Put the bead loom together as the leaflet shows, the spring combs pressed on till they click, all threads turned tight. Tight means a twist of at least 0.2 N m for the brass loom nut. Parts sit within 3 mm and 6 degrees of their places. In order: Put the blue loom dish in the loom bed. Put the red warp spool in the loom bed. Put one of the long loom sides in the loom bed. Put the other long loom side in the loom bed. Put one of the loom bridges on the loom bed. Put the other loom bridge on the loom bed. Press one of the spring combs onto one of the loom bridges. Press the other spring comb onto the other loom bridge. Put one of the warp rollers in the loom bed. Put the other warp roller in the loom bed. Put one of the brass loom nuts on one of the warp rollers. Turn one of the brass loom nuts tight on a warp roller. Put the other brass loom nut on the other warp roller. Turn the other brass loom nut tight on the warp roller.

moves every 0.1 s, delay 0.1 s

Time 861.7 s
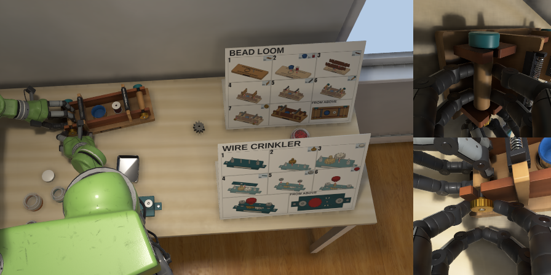C568 R396856397450567555586547521023t519481646i518519646m482506643r482493643e462804294 L392854415572567518565425516016t518516645i518485645m482485645r482516645e356783333

R500500500501500498500t500499500i500502500m500503501r500497501 L500503498500500501500e501505497
R500501499504500482500t500498500i500502500m500503501r500497501 L501503498498500507500
R499501498508500468500t500498500i500503500m500504500r500496500 L502502498497500511500
R499500499511500457500t500498500i500502500e495500526 L503502498496500515500
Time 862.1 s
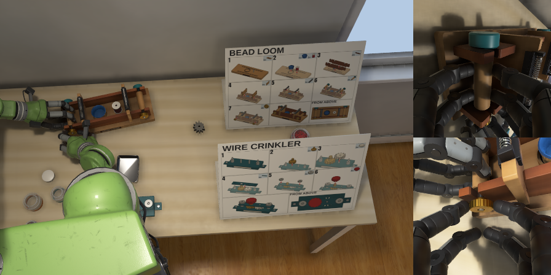C568 R396857397456570556590538522028t519478646i518522646m482510644r482490644e463803297 L392854415570569517567428516016t518516645i518485645m482485645r482516645e357784332

R500499501513500450500t500499500m500509502r500492502 L503502498496500517500
R500498501514501449500t500505500i500495500m500505503r500495503 L503502498495500518500
R499497500513501451500t500505500i500495500r500497503 L503502498496500517500
R499497499511501459500t500505500i500495500 L502502498496500514500
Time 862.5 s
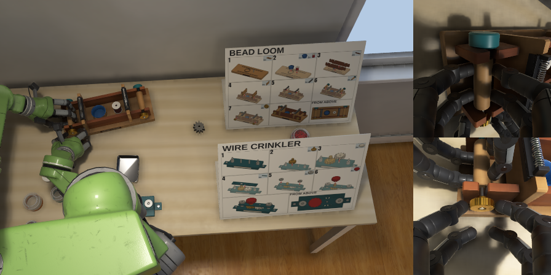C568 R398857397506572569592469523026t519480646i518521647m482517646r482483646e453805309 L392854415552584513582446520016t518516645i518485645m482485645r482516645e363781332

R499498499507500471500t500502499i500495498m500497499r500503499 L502502498497500510500
Rt500508497i500486495m500488496r500512495
R500500499499500502500t500514494i500478491m500481492r500519491 L500503497500500500500
R501500499495501518500t500515494i500477490m500483492r500517492 L500504497502500494500
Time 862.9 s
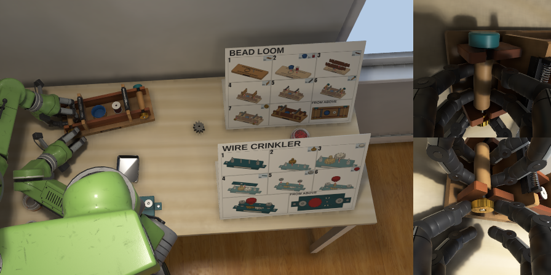C568 R398856398529560575577439519022t519482646i518520646m482509644r482491643e447805313 L392854415543590511587456521016t518516645i518485645m482485645r482516645e365779333

R502501499491500533500t500516494i500476490m500488494r500512495 L499504497503500489500
R502502499488500543500 L498504497503501486500
R501502499487500550500 L498505497504501483500
R501502499487500551500t500515494i500477491m500489495r500510495 L498505497504500482500
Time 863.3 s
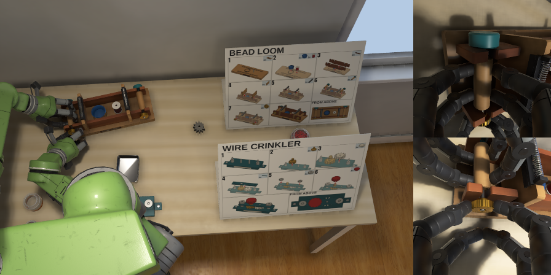C568 R397857397496575566596485524021t519482646i518519646m482506642r482495642e459804304 L392854415556582514579442519016t519516645i518485645m482485645r482516645e360782332

R501501499488500548500t500514495i500478492m500490496r500509496 L498505497504500483500
R501500500491500540500t500507498i500489497m500495498r500505498 L498505498503500487500
R501500500494501529500t500501500i500500501m500500499r500501500 L499504498502500491500
R501499500496501518500t500500499i500501500m500501500r500499500 L499504498501500494500
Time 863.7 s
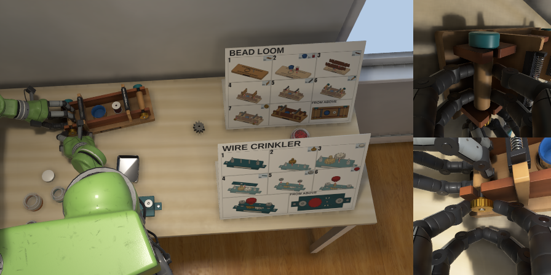C568 R396856397450567555586546521022t519481647i518519646m482506643r482494643e462804294 L392854415572567518565426515016t519516645i518485645m482485645r482516645e356783333

Rt500499500i500502500m500501500r500498500
Rt500499499i500502499m500501499
Rt500498500i500503500m500502500r500497500
Rt500497500i500503500m500503500r500497500
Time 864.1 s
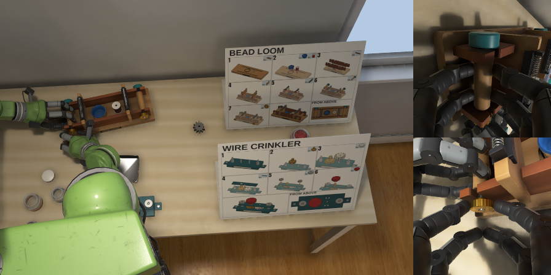C568 R396856397443563553581556519027t519479646i518522646m482508643r482492643e461804293 L392854415575564518562423515016t519516645i518485645m482485645r482516645e355783334

Rt500498500i500501500
R500500500501500497500t499500500i500499500m500508502r500492502 L500503498500500502500
R500500500503500490500t500501500i500499500m500510503r500490503 L501503498499500504500
R499501499505499479500m500509503r500490503 L501503498498500507500
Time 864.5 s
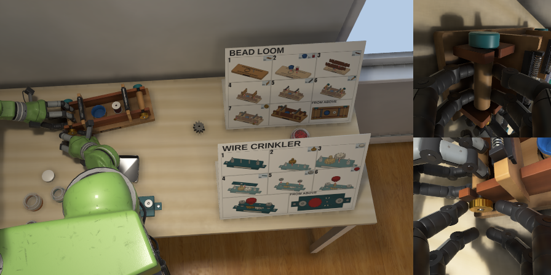C568 R396856397447565554584551520030t518477646i518523646m482516644r482485644e462804294 L392854415573566518564425515016t519516645i518485645m482485645r482516645e356783333

R499500499508499467500m500506502 L502502498497500511500
R499500499511500457500t500499500m500504501r500496501 L503502498496500515500
R500499500513501450500 L503502498495500517500
R500498501514501449500t500505500i500495500m500496500r500504500 L503502498495500518500
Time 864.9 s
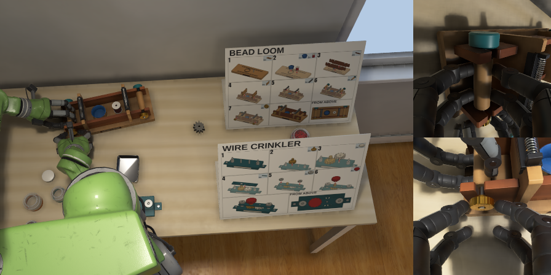C568 R397858397487576564597496525030t519477646i518523646m482522646r482478646e460803303 L392854415560579515577438518016t519516645i518485645m482485645r482516645e360781333

R499497500513501452500t500505500r500504500 L502502498496500517500
R499498499510500460500t500505500i500495500r500504500 L502502498497500514500
R499498499507500471500t500502499i500495498m500496499r500503499 L502502498498500510500
Rt500508497i500486495m500489496r500511496 Le504503502
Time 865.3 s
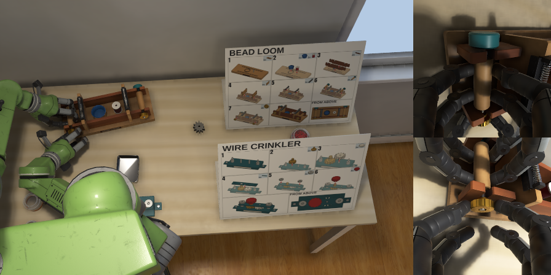C568 R398856398527561575579441520024t519481647i518520647m482517646r482482646e447804313 L392854415544589511587455521016t519516645i518485645m482485645r482516645e365779333

R500500499499501502500t500514494i500478491m500481492r500519492 L500503498500500500500
R501500499495500519500t500512495i500480492m500486494r500514494 L500503498501500494500
R502501499491500533500t500507498i500488496m500501500r500500501 L499504497502500489500
R502501499488500543500t500506498i500489496m500503501r500497501 L498505497503500486500
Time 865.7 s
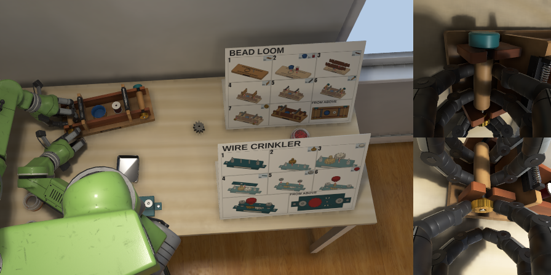C568 R398857398514569571589460522022t519482646i518519646m482507642r482493642e452803310 L392854415549586512584449520016t519516645i518485645m482485645r482516645e363780333

R501501499487500549500t500508497i500487495m500501500r500499500 L498505497504500483500
R501501499487500551500t500510496i500484494m500497499r500503498 L498505497504500482500
R500501499488500549500t500511496i500482494m500494498r500506498 L498505497504500483500
R501500499491500541500t500506498i500491497m500498499r500502499 L498505498503500487500
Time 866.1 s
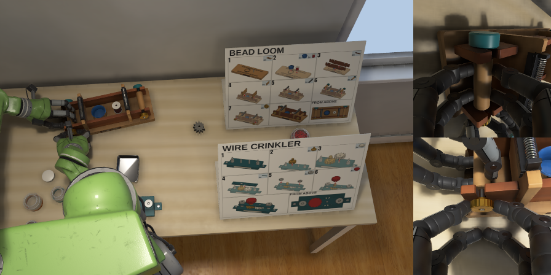C568 R396857397463573557593530523022t519482646i518519646m482507642r482493642e462802297 L392854415568571517569430517016t518516645i518485645m482485645r482516645e358783333

R501500500494501529500t500499500i500500501m500502500r500498500 L499504498502500491500
R501500500t500499500i500501500r500497501
R500500500501500498500t500499500i500502500m500503501r500497501 L500503498500500500500
R500500499504499482500t500499500i500502500m500503501r500497501 L501503498499500506500
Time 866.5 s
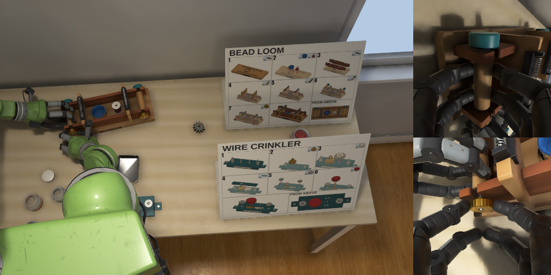C568 R396856397447565555584551520026t519479647i518521646m482509642r482491643e462803294 L392854415573566518564425515016t518516645i518485645m482485645r482516645e356783333

R499501498508499467500t500498500i500503500m500504501r500497501e502498516 L502502498497500511500
R499500499511500456500i500501500r500498500 L503502498496500515500e513500497
R500499501513501450500m500508502r500492502 L503502498495500517500
R500498502514501449500t499505500i500495500m500505503r500495503 L503502498495500518500
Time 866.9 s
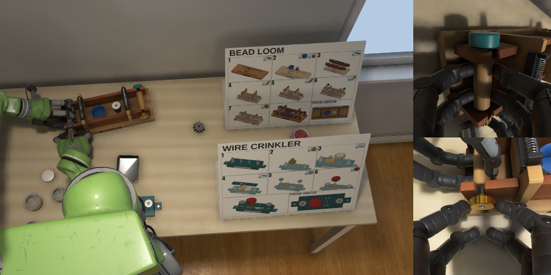C568 R397857397487576564597496525030t519477647i518522646m482514643r482487643e460802303 L392854415560579515576438519016t518516645i518485645m482485645r482516645e360782332

R499498501513500451500m500503503 L503502498496500517500
R499498499510500460500t500505500i500499500 L502502498497500514500
R499497499507501471500t500503499i500495498m500497499r500503499 L502502498497500510500
Rt500508496i500485494m500488495r500512495
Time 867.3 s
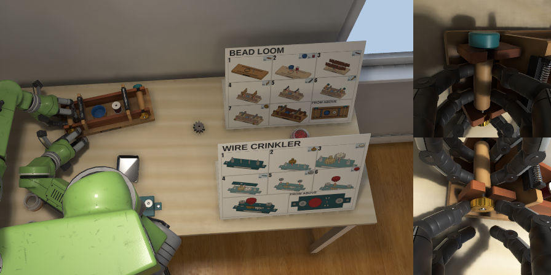C568 R398856398527561574579442519024t518481647i518521647m482516646r482484646e446803313 L392854415544589511587455521016t519516645i518485645m482485645r482516645e365779333

R500500499499500502500t500510495i500483493m500486494r500514494 L500503498500500500500
R501500499495500519500t500508497i500486495m500493497r500507497 L500503497502500494500
R501501499492500533500t500505498i500491497m500502501r500498501 L499504497503500489500
R501501499489500543500t500506498i500490497m500501501r500499501 L498505497503501486500
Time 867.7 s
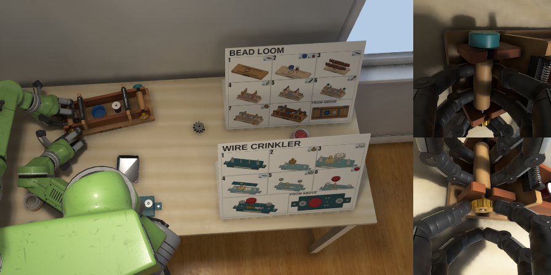C568 R398857398514569571589460522022t518481646i518519646m482508642r482493642e452803310 L392854415549586513584449520016t518516645i518485645m482485645r482516645e363781332

R501501499487499550500t500508497i500487496m500498499r500502499 L498505497504501483500
R501501499487499551500t500510497i500484495m500495498r500505498 L498505497504500482500
R501500499488500548500t500511496i500482494m500494497r500506497 L498505497504500483500
R501500499491501540500t500506498i500491497m500498499r500503499 L498505497503500487500
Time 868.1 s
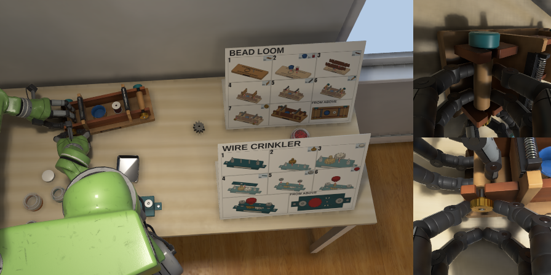C568 R396857397462573557593530523022t518481646i518519646m482507642r482494642e462802297 L392854415568571517569430516016t518516645i518485645m482485645r482516645e357783333

R501500500494501529500t500500499i500501500m500501501r500499501 L499504498502500491500
Rt500499500i500502500m500502501r500498501
R500500500501500498500t500499500i500502500m500503500r500497500 L500503498500500501500
R500501499504499482500t500499500i500502500m500503500r500497500 L501503498498500506500
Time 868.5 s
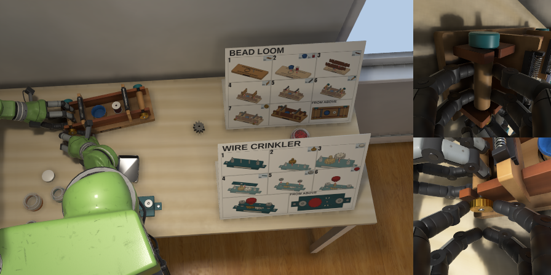C568 R396856397447565555584551520026t518479646i518521646m482509643r482492643e462802294 L392854415573566518564425515016t518516645i518485645m482485645r482516645e356783333

R499501498507499469500t500499500i500502500m500503500r500497500 L502502498497500510500
R499500499510500459500i500501500 L502502498496500514500
R500499500513500451500i500499500m500503501r500497501 L503502498496500517500
R500498501514501449500t500504501i500497501m500505504r500494504 L503502498496500518500
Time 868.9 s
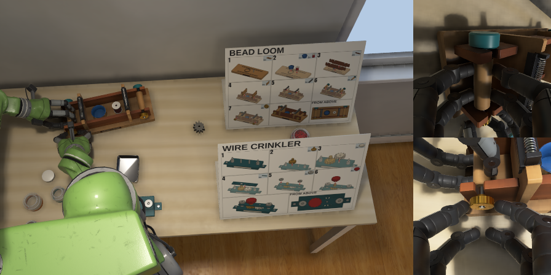C568 R397858397485576563597498525028t518478646i518522646m482512643r482489643e460801303 L392854415560578515576438518016t518516645i518485645m482485645r482516645e360782332

R499497501513501451500i500497501 L503502498496500517500
R499497500511501458500t500505500i500496500m500503502 L502502498496500514500
R499498499508500469500t500505498i500493497m500494498r500505498 L502502498497500511500
R499499499504500484500t500510495i500485494m500486494r500514494
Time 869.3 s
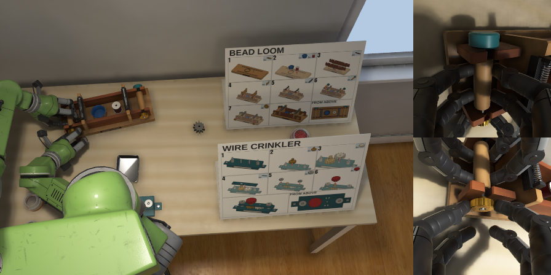C568 R398856398527561574579442519024t518481647i518520647m482515646r482485646e446802313 L392854415544589511587455521016t519516645i518485645m482485645r482516645e365779333

R500499499499500501500t500507497i500489496m500491497r500509497 L501503498500500500500
R501500499495500517500 L500503497501500495500
R501500499492500531500t500505498i500492497m500501500r500499500 L499504497502500490500
R501501499489500542500t500505498m500501500r500499500 L498504497503500486500
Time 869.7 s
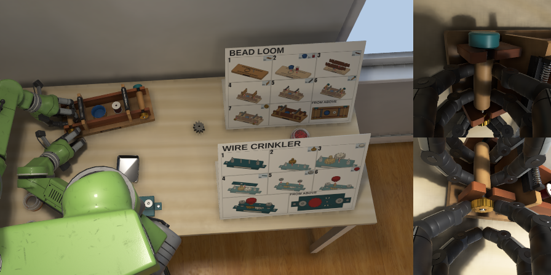C568 R398857398515569571588458522023t518482646i518520646m482507643r482493643e452802310 L392854415549586512584450520016t519516645i518485645m482485645r482516645e364779333

R501501499487500550500t500506498i500490497m500499500r500501500 L498505497504500483500
R501501499487500551500t500508497i500487496m500496498r500504498 L498505497504500482500
R501500499488500548500t500510496i500484495m500493497r500507497 L498505497504500483500
R501500500491500541500t500506498i500490497m500496498r500504498 L498505498504500486500
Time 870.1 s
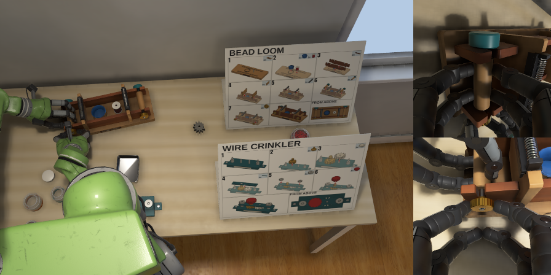C568 R396857397464573558593527523022t518482646i518519646m482506643r482493643e462800298 L392854415568572517570430517016t519516645i518485645m482485645r482516645e358782333

R501499500494501530500t500501500i500499500m500500501r500500501 L499504498503500490500
R501499500496501519500t500499500i500502500m500502501r500498501 L499504498501500494500
R501499500498500509500t500499500i500502500m500503501r500497501
Rt500499500i500502500m500503500r500497500
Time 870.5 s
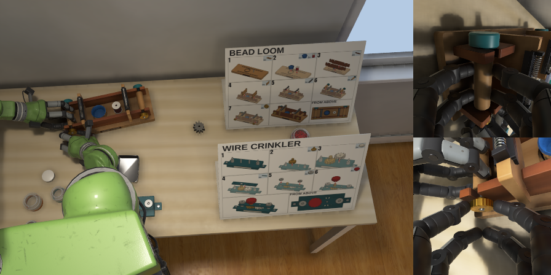C568 R396856397444563554581556519026t518479647i518521646m482508644r482492644e461802294 L392854415574564518562423515016t519516645i518485645m482485645r482516645e355782334

R500501499t500498500i500503500m500504500r500496500 L500503497500500500500
Rt500497500i500502500
Ri500499500
Rt500500499m500506501r500494501
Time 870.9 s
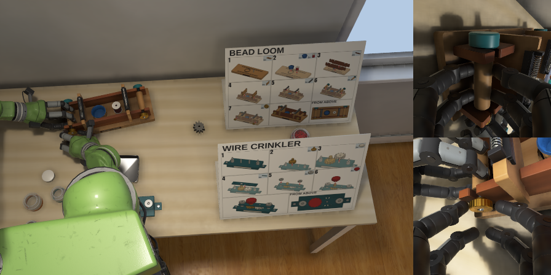C568 R396856397443563554581556520031t518476647i518523646m482512644r482488644e461802294 L392854415575564519562423515016t519516645i518485645m482485645r482516645e355783334

Rt500501500i500499500m500509502r500492502
R499500499501500495500i500501500m500509502r500492502 L501503498499500502500e502504498
R499500498503500488500r500494502 L501503498499500505500
R498500497506499476500m500503501r500496501 L501502498498500508500
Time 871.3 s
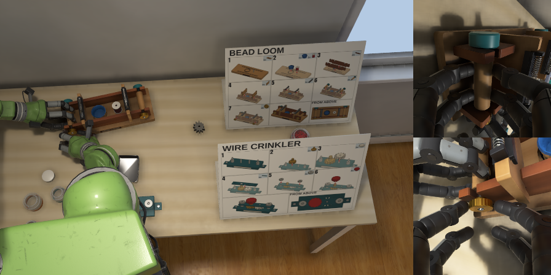C568 R396857397448566555585549521030t518477647i518523646m482521646r482480646e462801294 L392854415573566518564425515016t519516645i518485645m482485645r482516645e356784333

R499500498508499465500m500502501e501498518 L502502498497500512500
R499500500511500456500 L503502498496500515500
R500499502514501450500t500501500m500499500r500501500 L503502498495500518500
R499498501514501449500t500505500i500496500m500495500r500504500 L503502498495500518500
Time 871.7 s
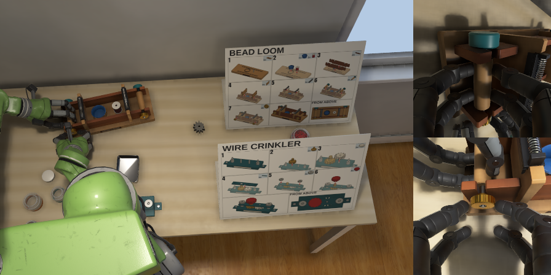C568 R397858397490576565597492525030t518478647i518523646m482522647r482478646e459801304 L392854415559580515577440519016t519516645i518485645m482485645r482516645e360782332

R499496500513501452500t500505500 L503502498496500516500
R499497499510501462500t500504500i500501500m500496500r500504500 L502502498497500513500
R499498499506500474500t500502499i500496499m500496499r500504499 L502502498497500509500
R500499499502500490500t500508496i500486495m500488495r500511495 L501503498499500504500
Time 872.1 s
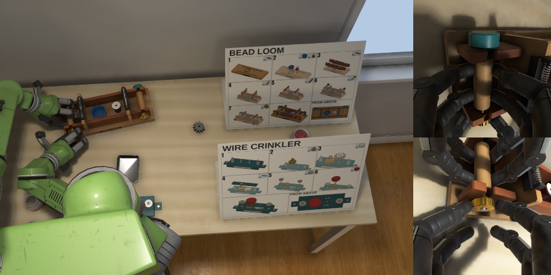C568 R398856397528560575578440519025t518482647i518523646m482517646r482482646e446802313 L392854415543589511587455521016t519516645i518485645m482485645r482516645e365779333

R501500500498500505500t500514494i500478492m500481491r500519492 L500503498500500499500
R501501499494500522500t500511496i500483494m500488495r500512495 L499504497502500493500
R502501499491500535500t500506498i500489497m500500501r500500501 L499504497503500488500
R502502499488500545500t500508497i500487496m500499500r500501500 L498504497503501485500
